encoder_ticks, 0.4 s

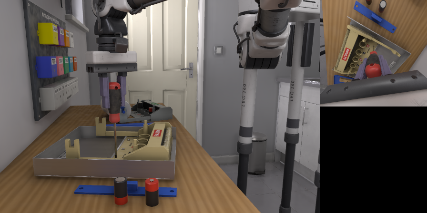R joints -54 113 89 115 69 81 -160, 672 -46 171, 0 -1 -100, 98 17 0, 31. Torso joints 673. Base. Camera 861 565 278, -45 -87 -19, -89 46 -1
1432,3329,3056,3357,2829,2974,232,31,673,0,0,2048

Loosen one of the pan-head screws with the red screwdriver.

1432,3320,3039,3352,2828,2997,348,21,673,0,0,2048
